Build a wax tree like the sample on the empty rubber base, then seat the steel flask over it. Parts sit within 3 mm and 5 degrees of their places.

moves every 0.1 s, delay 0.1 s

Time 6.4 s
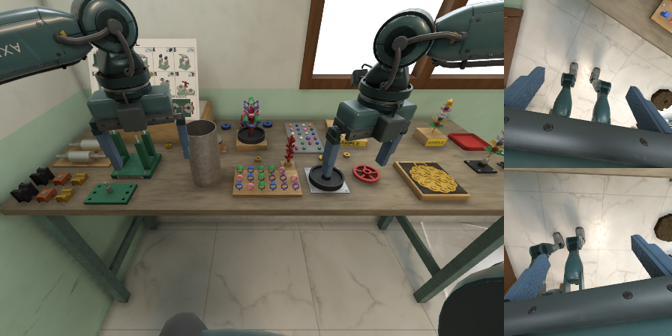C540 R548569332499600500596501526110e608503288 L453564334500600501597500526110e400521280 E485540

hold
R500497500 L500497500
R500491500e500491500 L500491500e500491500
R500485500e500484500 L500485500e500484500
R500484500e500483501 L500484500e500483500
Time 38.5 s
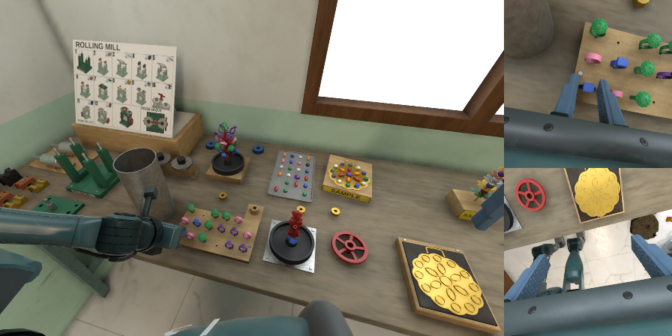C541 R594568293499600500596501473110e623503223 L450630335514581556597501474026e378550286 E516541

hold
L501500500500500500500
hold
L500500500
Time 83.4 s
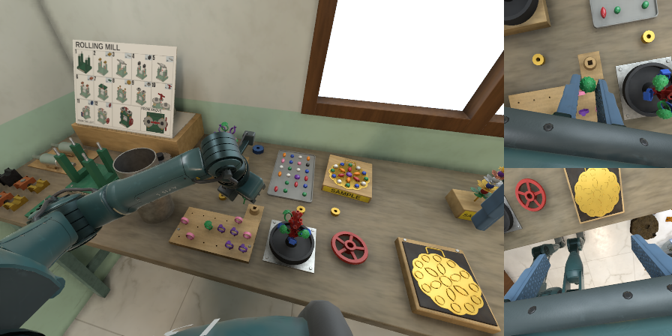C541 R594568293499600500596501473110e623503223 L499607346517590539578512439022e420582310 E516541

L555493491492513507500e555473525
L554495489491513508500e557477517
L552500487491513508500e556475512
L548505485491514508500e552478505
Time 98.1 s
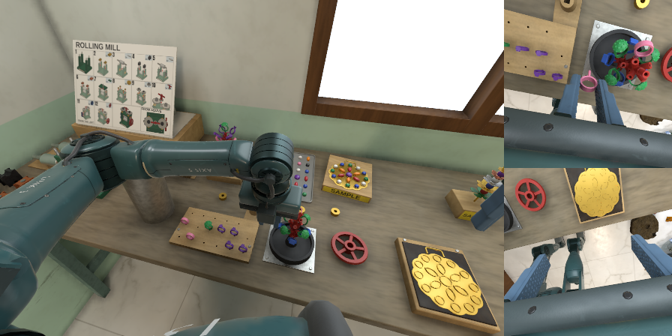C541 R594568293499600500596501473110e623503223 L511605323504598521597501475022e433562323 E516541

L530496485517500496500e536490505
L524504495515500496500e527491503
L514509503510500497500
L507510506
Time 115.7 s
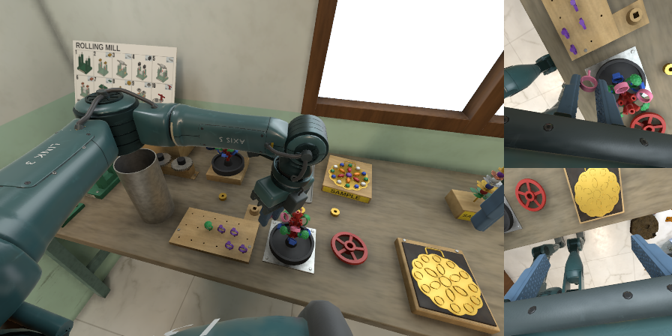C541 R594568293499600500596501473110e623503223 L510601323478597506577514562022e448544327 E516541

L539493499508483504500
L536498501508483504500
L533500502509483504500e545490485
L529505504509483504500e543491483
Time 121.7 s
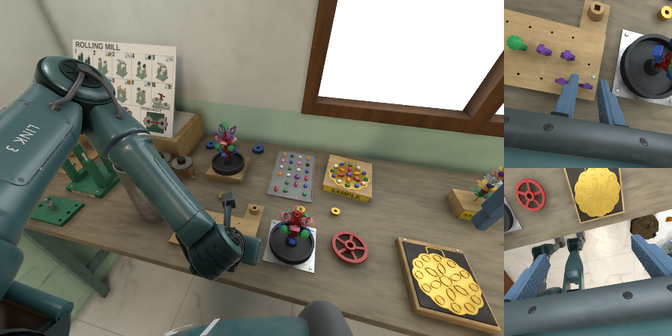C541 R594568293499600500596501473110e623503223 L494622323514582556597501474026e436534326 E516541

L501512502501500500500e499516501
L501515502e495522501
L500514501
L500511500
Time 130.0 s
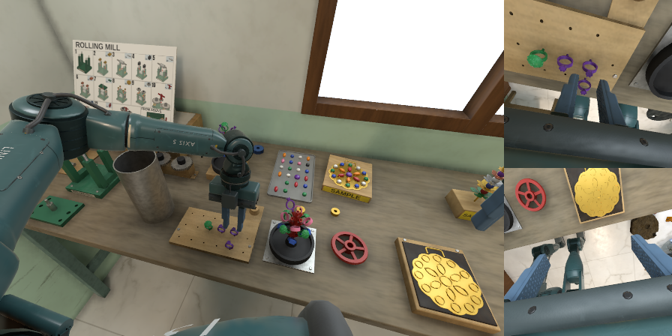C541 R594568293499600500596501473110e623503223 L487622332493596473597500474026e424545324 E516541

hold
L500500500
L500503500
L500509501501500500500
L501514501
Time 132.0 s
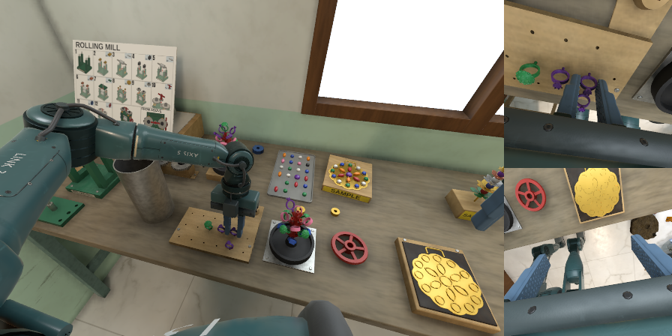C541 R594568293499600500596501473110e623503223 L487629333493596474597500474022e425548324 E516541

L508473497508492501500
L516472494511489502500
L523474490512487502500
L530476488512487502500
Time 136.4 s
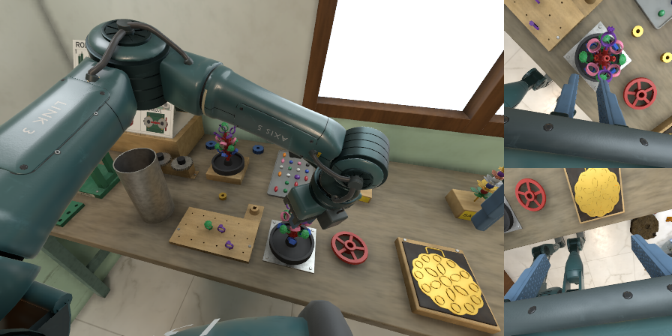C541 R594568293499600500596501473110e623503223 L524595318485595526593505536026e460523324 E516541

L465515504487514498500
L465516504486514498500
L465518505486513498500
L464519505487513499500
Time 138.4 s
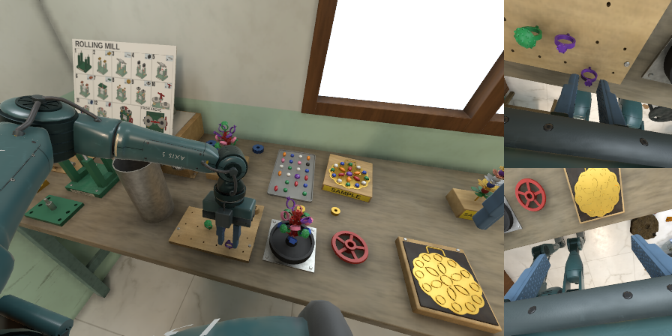C541 R594567293499600500596501473110e623503223 L485627323493596475597500474026e420545323 E516541

L500508500
hold
L500501500
L500500500500500500495
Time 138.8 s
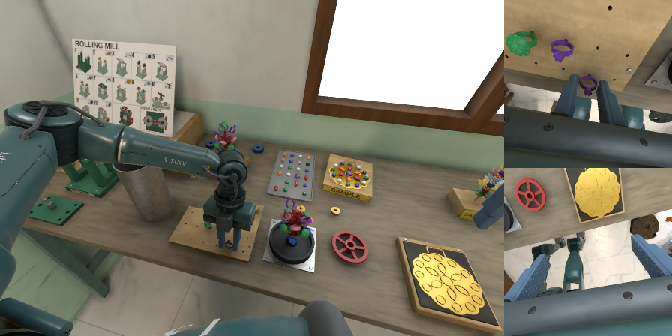C541 R594567293499600500596501473110e623503223 L485629323493596475597500474026e421547323 E516541

hold
hold
hold
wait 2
L500492500
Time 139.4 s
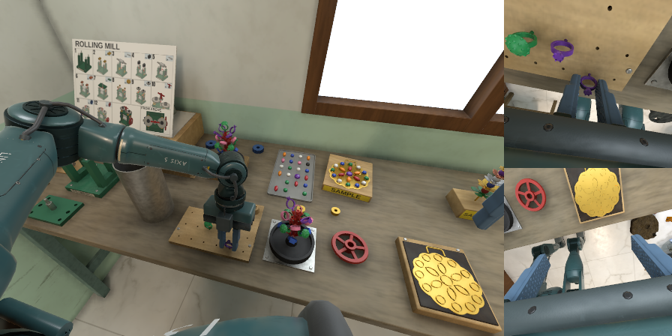C541 R594567293499600500596501473110e623503223 L485629323493596475597500474022e421547323 E516541

L501483500500501500500
L503477500503504498500
L505475500506508495500e492483498
L510475500509511493500
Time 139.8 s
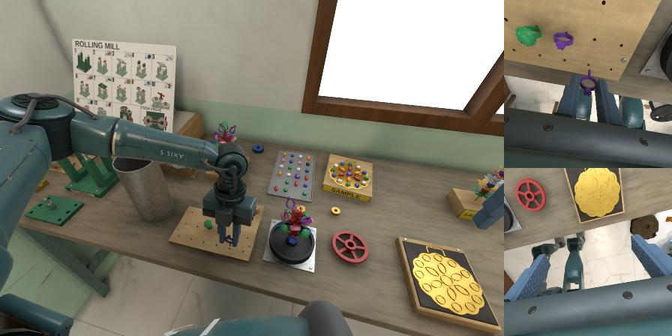C541 R594567293499600500596501473110e623503223 L486622323494597477596499471022e420545323 E516541

L515477499510512492500
L518479499510513492500
L519479499511513492500
L520480499511513492500
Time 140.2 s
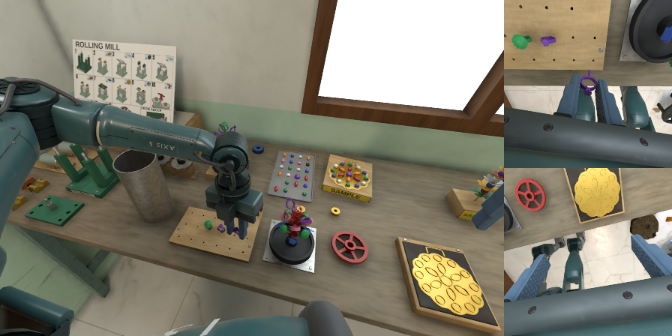C541 R594568293499600500596501473110e623503223 L491614323501600490590494456022e418539322 E516541

L521481499510513492500
L521482499510513492500
L521482499510513492500
L521483499510513492500
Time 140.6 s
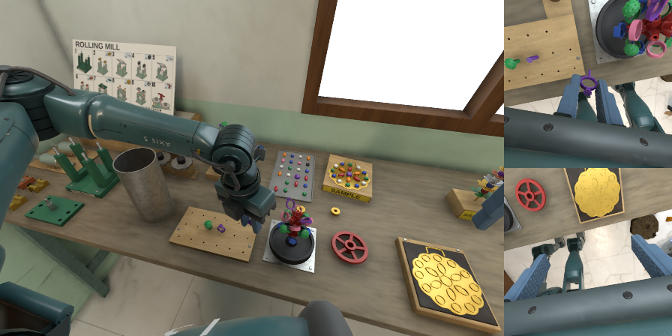C541 R594568293499600500596501473110e623503223 L500606322512599505579493439022e419536322 E516541

L521483500511513492500
L522486500511513492500e506491501
L522488501510513492500e507493501
L521494502510512492500e503501502
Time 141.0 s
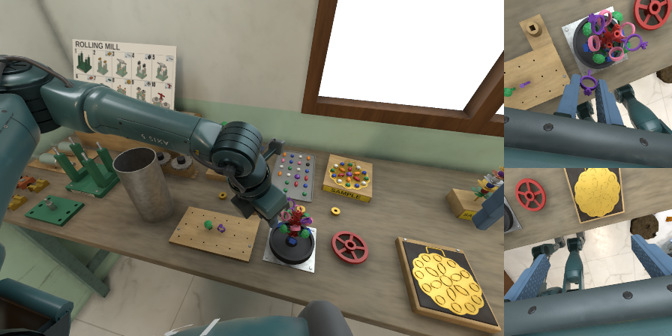C541 R594568293499600500596501473110e623503223 L510598322527595517563497422022e421532323 E516541

L519501504510512492500
L515507505506508495500
L510509505503503498500
hold
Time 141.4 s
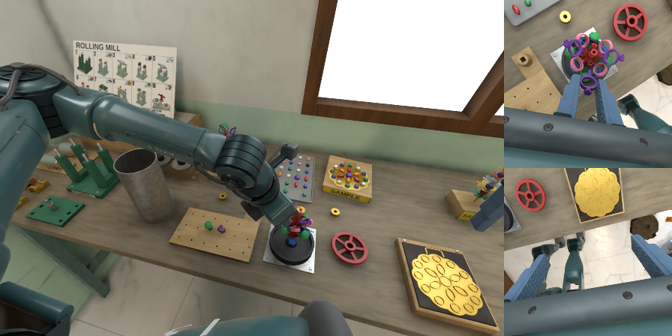C541 R594569293499600500596501473110e623503223 L517600324537590523551501414022e423535324 E516541

L501502500
hold
hold
L501501501
L503502502
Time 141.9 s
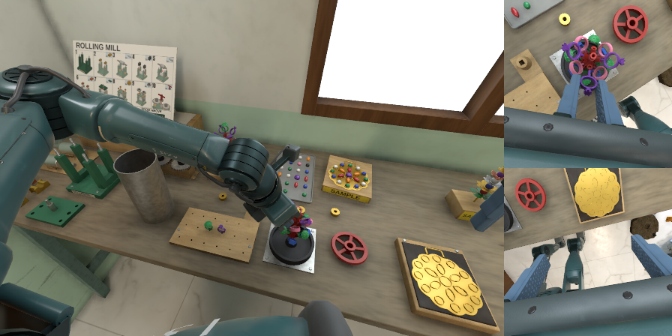C541 R594569293499600500596501473110e623503223 L518601324538590524551501414022e424536324 E516541

L503503502
L503503502
L503503501
L503504501
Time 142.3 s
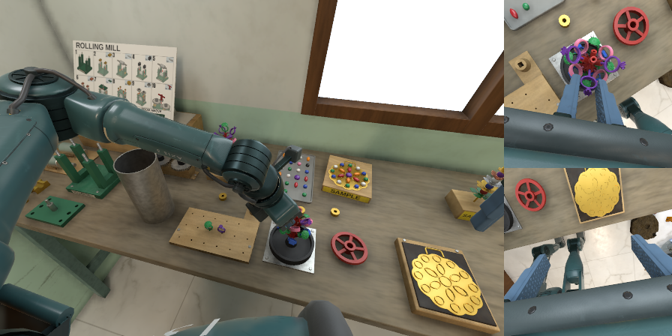C541 R594569293499600500596501473110e623503223 L519602325538590524551501414022e426537325 E516541

L503504502
L503504502
hold
hold
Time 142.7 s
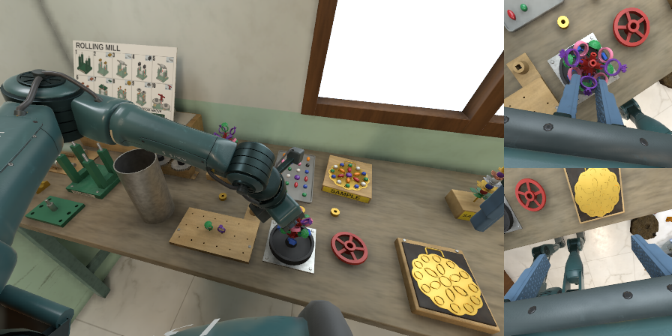C541 R594569293499600500596501473110e623503223 L520604326538590524551501414022e427537325 E516541

hold
hold
L500500500501501500504
hold
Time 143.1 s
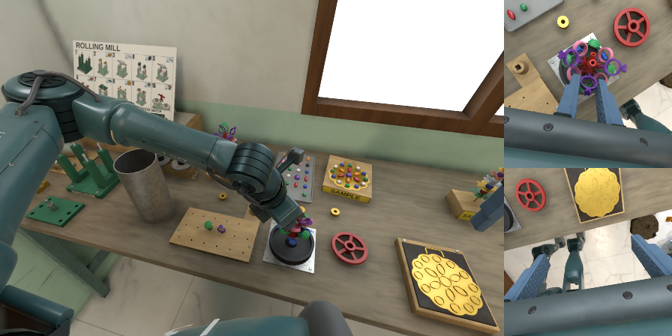C541 R594569293499600500596501473110e623503223 L520604326538590524551501414022e427538325 E516541

L500500500500500500500
hold
L499498500
L495491497
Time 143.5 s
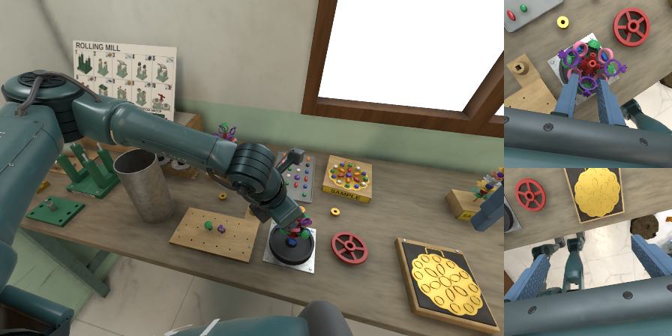C541 R594569293499600500596501473110e623503223 L520604326538589524551502414026e427538325 E516541

L490485495500499500500
L484483495501494499500
L478487498502489499500
L471497504503485498500
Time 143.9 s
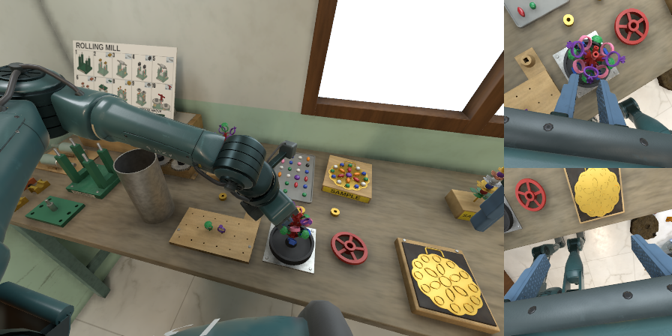C541 R594569293499600500596501473110e623503223 L515598324537589527556502417026e423535324 E516541

L466508510503482498500
L463516513503481498500
L463519514503481498500
L463521515503481498500e474513487
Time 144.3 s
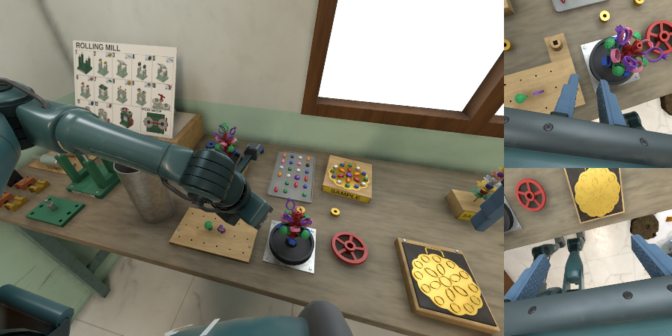C541 R594569293499600500596501473110e623503223 L501602328531586540575503434026e412538320 E516541

Re500503499 L464522515503481498500e477513487
L465524515503480498500e480514488
L467526514503481498500
L474528511503483498500
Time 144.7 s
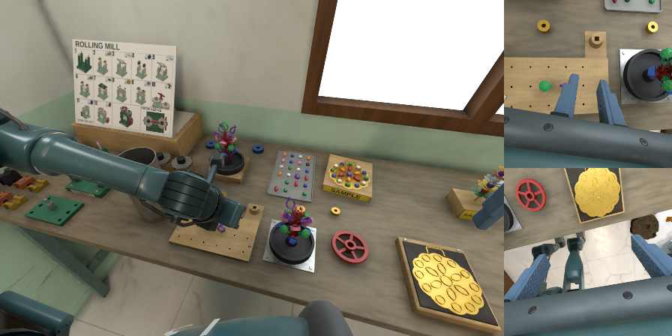C541 R594567293499600500596501473110e623503223 L486610335522583551591502458026e403543314 E516541

L482526508502486498500
L491521504501491499500
L497515501501496500500
hold
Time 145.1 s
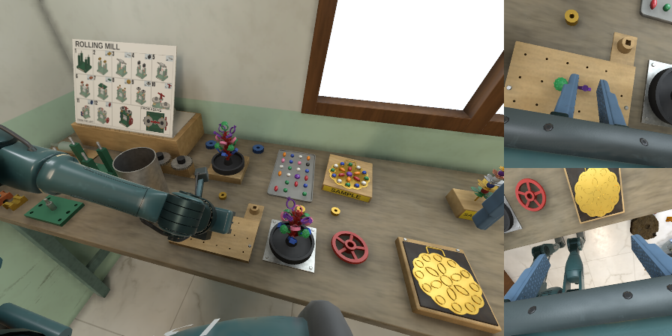C541 R594567293499600500596501473110e623503223 L479620337514582556596501474026e400549312 E516541

L500502500500499500500
hold
hold
L500506500
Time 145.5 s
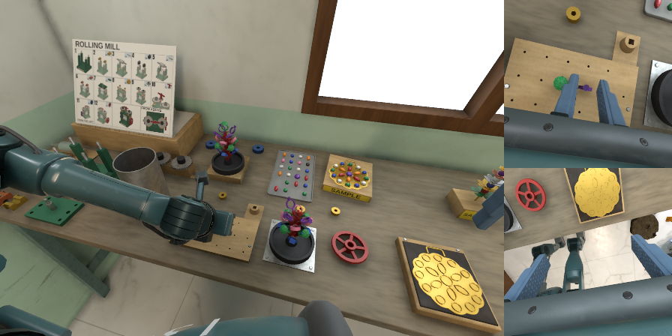C541 R594567293499600500596501473110e623503223 L479621337514581557597501475026e401551313 E516541

L500513500
L500517500
L500516500
L500512500
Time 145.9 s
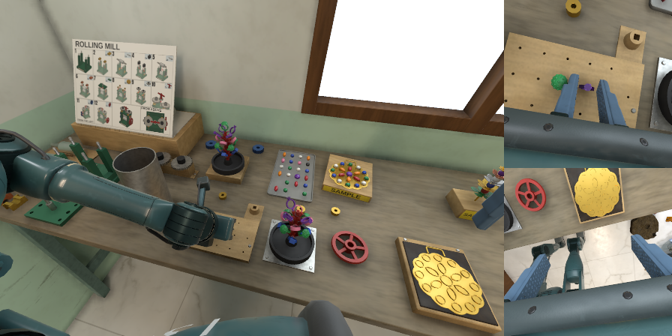C541 R594567293499600500596501473110e623503223 L479626337513581556597502475026e402553313 E516541

L500508500
hold
hold
hold
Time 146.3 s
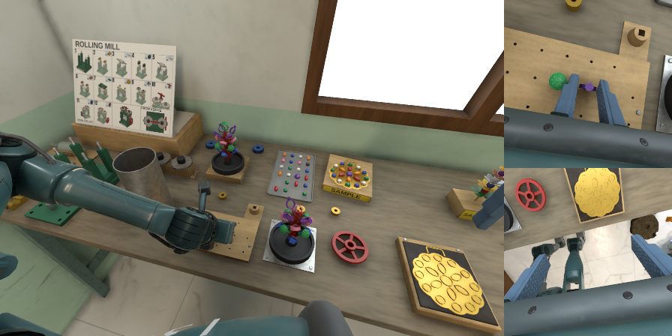C541 R594567293499600500596501473110e623503223 L479629338514581557597501475026e403555313 E516541

L500500499500500500495
hold
L500500500
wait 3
L500491500
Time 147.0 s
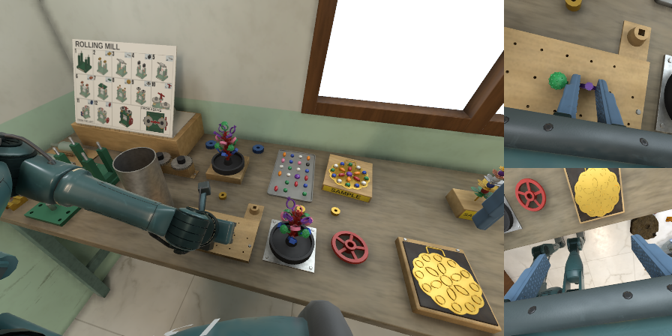C541 R594567293499600500596501473110e623503223 L479629337514581557597501475022e403555313 E516541

L501482500499501500500
L504475500497503502500
L508472499494507504500
L519470498491511507500
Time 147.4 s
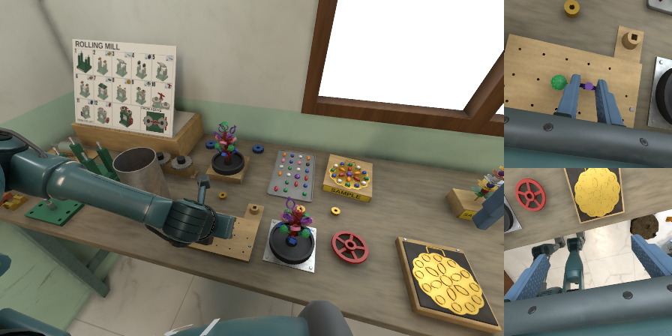C541 R594567293499600500596501473110e623503223 L479625337514582555596501474022e402551313 E516541

L529469497490513508500
Re501500500 L537470496489513508500e536473521
L540472495489513508500
L542473495489513509500
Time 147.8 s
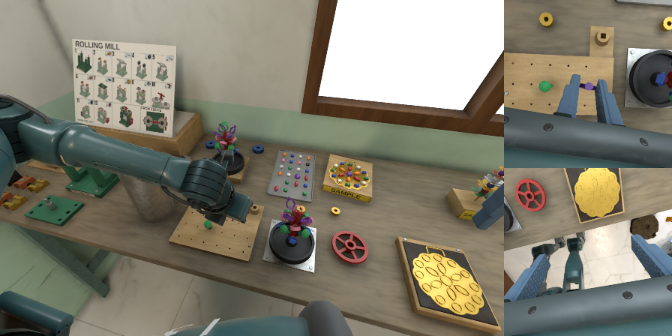C541 R594568293499600500596501473110e623503223 L490610336513591540590507457022e411541319 E516541

L542476495489513509500
L543477496488513508500
L543480497488514508500
L544483499489514508500
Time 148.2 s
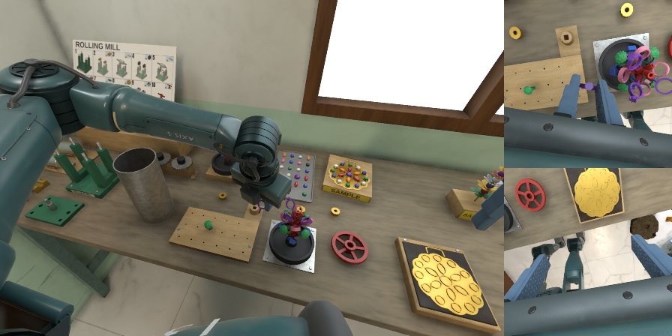C541 R594568293499600500596501473110e623503223 L508600334507597523579509439022e430534325 E516541

L545487501489513508500
L544493503489513508500
L540500504489513508500
L529508503490513508500
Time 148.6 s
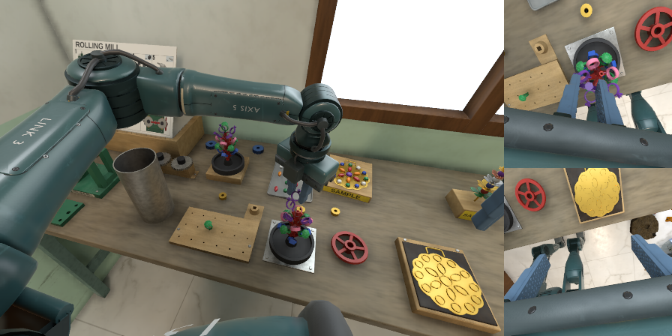C541 R594568293499600500596501473110e623503223 L527594334498600506565506424022e453532326 E516541

L516513500491512507500
L503514498494508504500
L495512497497504502500
L494507498
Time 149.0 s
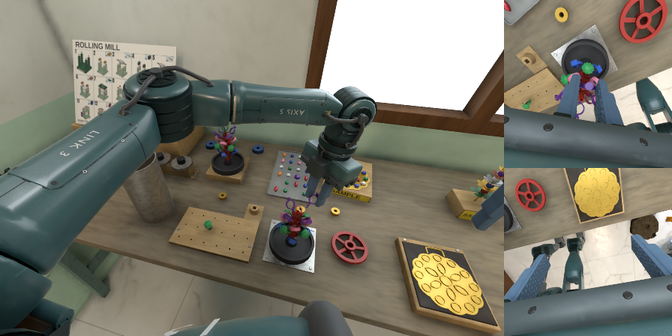C541 R594568293499600500596501473110e623503223 L535598334489599494552501414022e468537324 E516541

hold
hold
hold
L500501500501499500500
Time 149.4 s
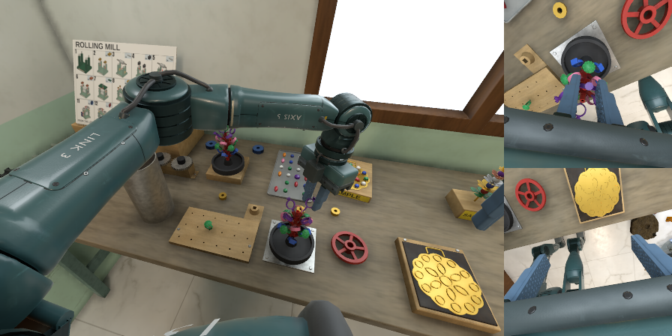C541 R594568293499600500596501473110e623503223 L534600333487599493550500413022e467538324 E516541

L499502500
L498502499501499500500
L497503499
L497504498
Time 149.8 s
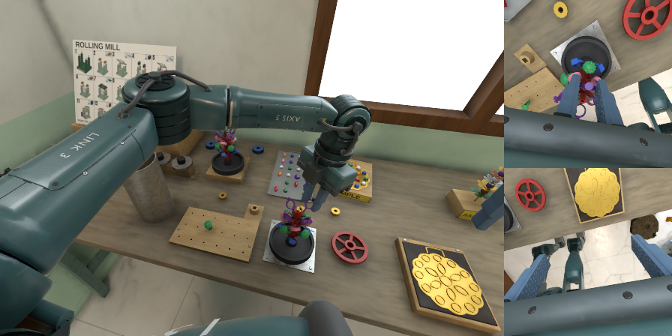C541 R594568293499600500596501473110e623503223 L533601333488599494551501414022e466538324 E516541

L497504498
L497504498
L497504498
hold
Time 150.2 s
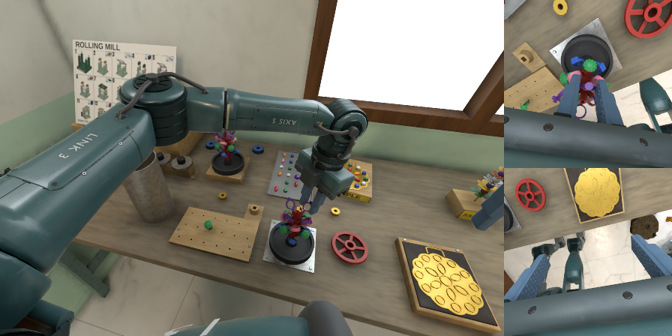C541 R594568293499600500596501473110e623503223 L532602332488599494551501414022e465539325 E516541

hold
L500500500
hold
hold
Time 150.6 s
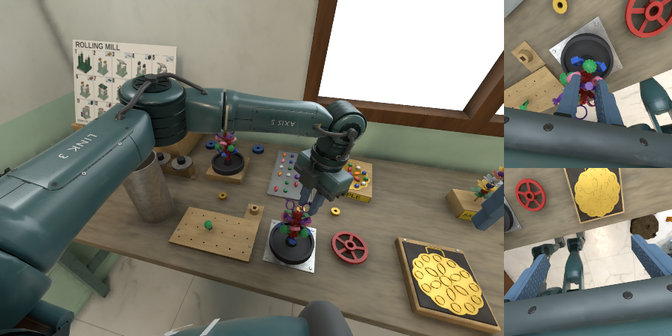C541 R594568293499600500596501473110e623503223 L532603332488599494551501414022e464539325 E516541

L500500500500500500505
L500500500500500500504
hold
L502495501
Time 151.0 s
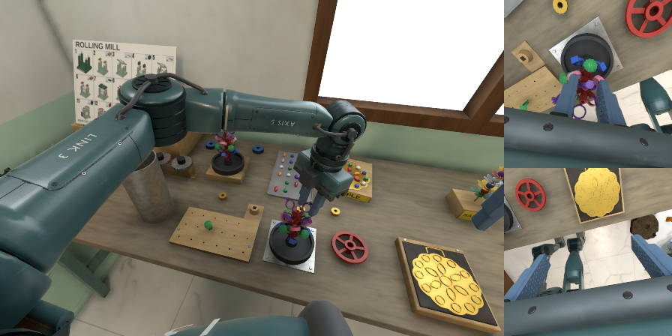C541 R594568293499600500596501473110e623503223 L532603332488599494551501414026e464539325 E516541

L505488503
L506481505501498499500
L504478506502495498500
L490482506503490497500
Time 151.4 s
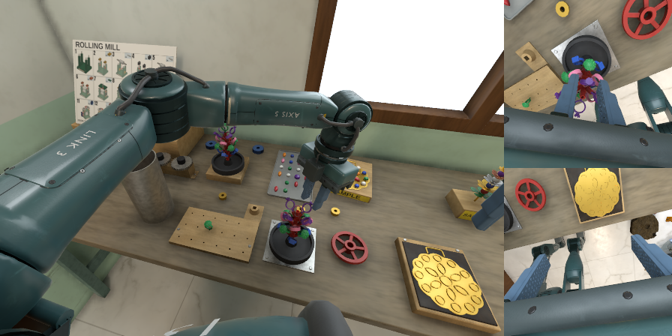C541 R594568293499600500596501473110e623503223 L533597333489599495553502415026e466537325 E516541

L471492505504487497500
L457501504505485496500
L450508502505485496500
L449512501505485497500e444500500
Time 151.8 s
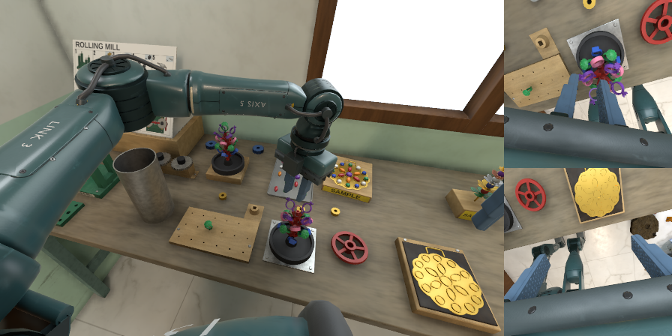C541 R594568293499600500596501473110e624503223 L521595335495600500568503427026e452534327 E516541

L449515502504486497500e444500495
L450517503504486496500
L450518503504486497500
L451518503504486497500
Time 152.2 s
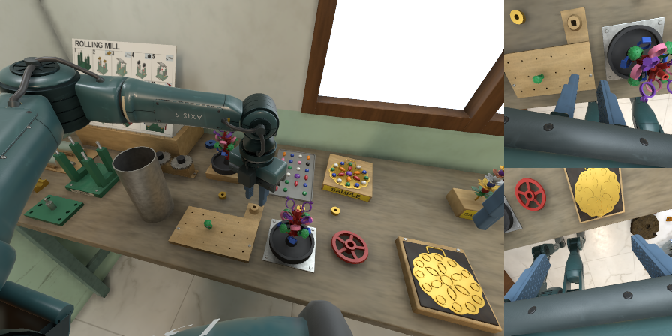C541 R594567293499600500596501473110e623503223 L499601337500600506582504443026e429534325 E516541

L451520503504486497500
L453522503504486497500
L456524503505487497500
L465526502505488497500
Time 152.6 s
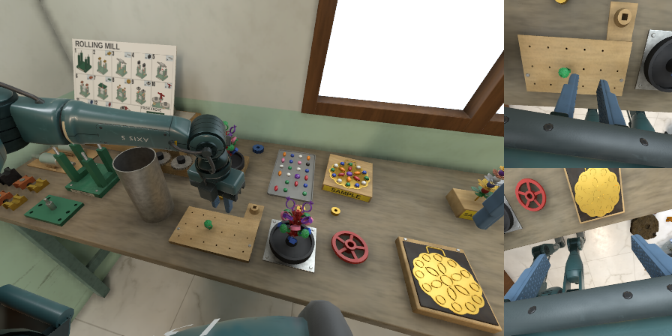C541 R594567293499600500596501473110e623503223 L479609338502599512592503460026e408538317 E516541

L476527501504489497500
L488523501502492498500
L495518500501496499500
L499511500
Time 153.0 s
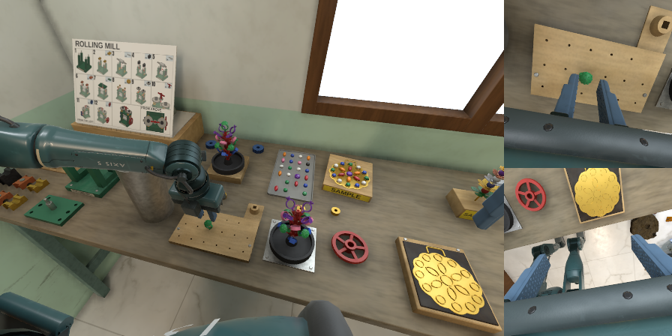C541 R594567293499600500596501473110e623503223 L470620339504598517596501473026e398543311 E516541

Le501499501
L500500500500500500500
hold
L500500500
